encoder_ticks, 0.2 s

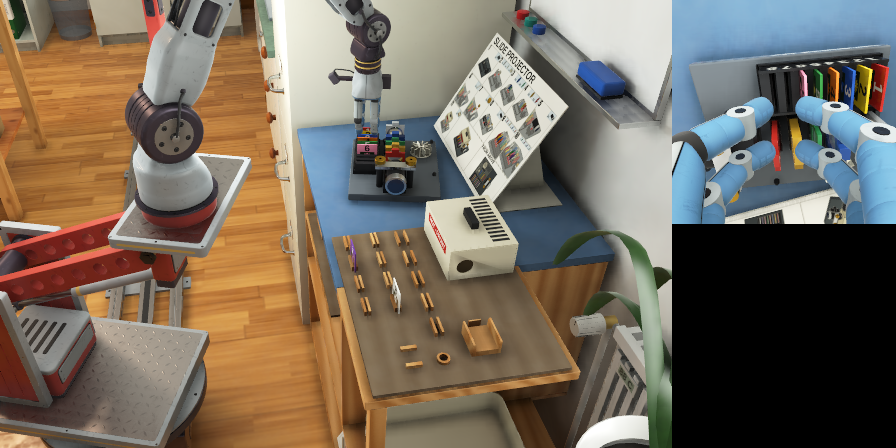R joints -40 24 118 3 37 -55, 646 315 145, 1 5 -100, -4 100 5, 15, tips 19 -15 147, 18 16 147, -18 16 147, -18 -15 147. Torso joints 412. Base. Camera 821 -1081 924, -14 78 -61, 99 17 -1
1595,2316,3386,2084,2467,1421,15,19,-15,147,18,16,147,-18,16,147,-18,-15,147,412,0,0,2048

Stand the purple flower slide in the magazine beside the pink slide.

1658,2277,3445,2081,2450,1487,14,19,-14,147,18,15,147,-18,16,147,-18,-14,147,412,0,0,2048
